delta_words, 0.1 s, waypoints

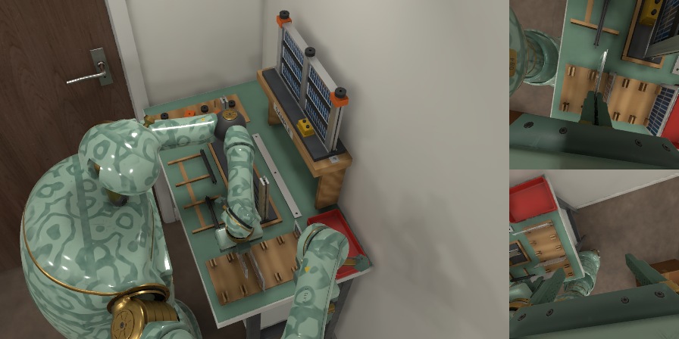R 131 992 432, 1 100 1, 32 0 -95, 110. L -39 1152 634, -7 98 17, 93 0 36, 2. Base. Camera 1259, 1 79 61, 100 -1 0

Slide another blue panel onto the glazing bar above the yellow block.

R away 1 tipaway 0 L right 2 up 53 away 54 tipaway 0 close 2 B500500500
